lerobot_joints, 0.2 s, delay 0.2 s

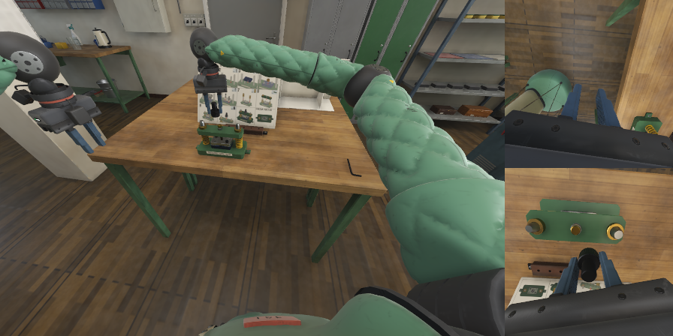R joints 96 27 -83 94 -85 99 -108, 799 -9 1024, 1 0 -100, 8 100 0, 34. L joints 108 67 -93 122 102 -97 -64, 623 340 1030, 0 0 -100, 86 -50 0, 26. Torso joints 550. Camera 144 -15 1314, 71 -16 -69, -21 -98 0
{"right_j1.pos": 95.5, "right_j2.pos": 26.8, "right_j3.pos": -82.5, "right_j4.pos": 93.9, "right_j5.pos": -85.2, "right_j6.pos": 99.0, "right_j7.pos": -107.7, "right_grip.pos": 31, "left_j1.pos": 107.5, "left_j2.pos": 67.0, "left_j3.pos": -92.8, "left_j4.pos": 122.3, "left_j5.pos": 102.5, "left_j6.pos": -97.3, "left_j7.pos": -64.3, "left_grip.pos": 23, "t1.pos": 550.3}

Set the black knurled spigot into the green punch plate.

{"right_j1.pos": 95.2, "right_j2.pos": 29.6, "right_j3.pos": -82.4, "right_j4.pos": 101.0, "right_j5.pos": -84.0, "right_j6.pos": 99.1, "right_j7.pos": -117.4, "right_grip.pos": 21, "left_j1.pos": 107.7, "left_j2.pos": 66.9, "left_j3.pos": -92.8, "left_j4.pos": 122.0, "left_j5.pos": 102.7, "left_j6.pos": -97.5, "left_j7.pos": -64.4, "left_grip.pos": 23, "t1.pos": 547.2}
